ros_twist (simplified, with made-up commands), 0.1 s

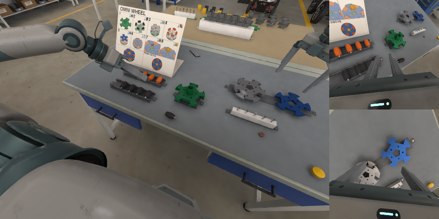R 777 -252 137, 0 0 -100, -70 -72 0, 128. L 486 329 149, 46 -50 -74, -35 -86 37, 35. Base. Camera 121 35 524, 54 27 -80, 45 -89 0

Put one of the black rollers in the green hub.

right_twist: {linear: {x: 0.000, y: 0.000, z: 0.000}, angular: {x: 0.00, y: 0.00, z: 0.00}}
right_gripper: {position: 0.128}
left_twist: {linear: {x: -0.019, y: -0.073, z: -0.044}, angular: {x: -0.03, y: 0.01, z: -0.32}}
left_gripper: {position: 0.035}
cmd_vel: {linear: {x: 0.000, y: 0.000}, angular: {z: 0.00}}
